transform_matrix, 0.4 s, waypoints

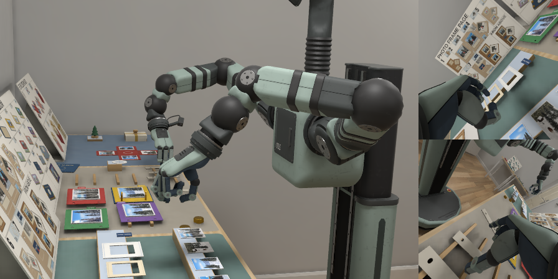R 389 -309 45, 0 0 -100, -10 100 0, 59, tips 12 -9 104, 13 88 104, 5 37 63, -9 34 55. L 469 330 134, 1 -1 -100, -100 0 -1, 9, tips 15 -24 91, 15 -55 92, 5 -37 62, -8 -34 55. Base. Camera 648 1364 469, -22 -96 -19, -97 22 3
right matrix: -0.995 -0.095 -0.001 0.389 -0.095 0.995 -0.002 -0.309 0.001 -0.002 -1.000 0.045; gripper: 0.059; thumb: 0.012 -0.009 0.104; index: 0.013 0.088 0.104; middle: 0.005 0.037 0.063; ring: -0.009 0.034 0.055
left matrix: -0.002 -1.000 0.008 0.469 -1.000 0.002 -0.006 0.330 0.006 -0.008 -1.000 0.134; gripper: 0.009; thumb: 0.015 -0.024 0.091; index: 0.015 -0.055 0.092; middle: 0.005 -0.037 0.062; ring: -0.008 -0.034 0.055
base: 0.000 0.000 0.000

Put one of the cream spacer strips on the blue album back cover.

right matrix: -0.996 -0.055 -0.076 0.386 -0.055 0.998 -0.002 -0.358 0.076 0.002 -0.997 0.063; gripper: 0.032; thumb: 0.012 0.011 0.091; index: 0.012 0.072 0.095; middle: 0.005 0.036 0.063
left matrix: -0.002 -1.000 0.008 0.469 -1.000 0.002 -0.007 0.330 0.007 -0.008 -1.000 0.134; thumb: 0.015 -0.024 0.090
